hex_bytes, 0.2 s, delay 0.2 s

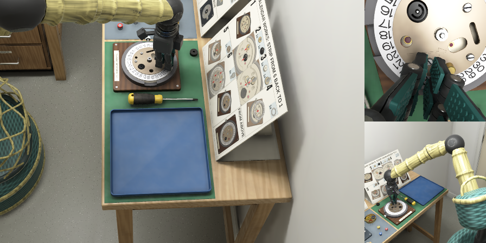R 37 1341 1045, 0 100 -2, 33 1 95, 8. Camera 1396, 6 85 53, 100 -7 0

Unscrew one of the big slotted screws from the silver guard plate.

8008048008008007FFCC2
